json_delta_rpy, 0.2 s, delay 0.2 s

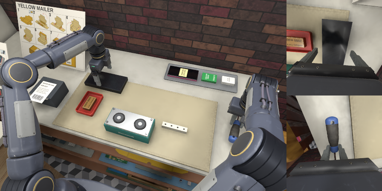R 558 -364 848, -1 0 -100, 9 100 0, 26. L 604 261 867, 0 0 -100, 100 5 0, 110. Base. Camera 69 -184 1542, 56 25 -79, 37 -93 -4

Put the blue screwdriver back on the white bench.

{"right": {"position": {"x": -1.0, "y": 0.5, "z": -9.9}, "rotation": {"roll": 0.0, "pitch": 0.0, "yaw": 0.1}, "grip": 0.50}}
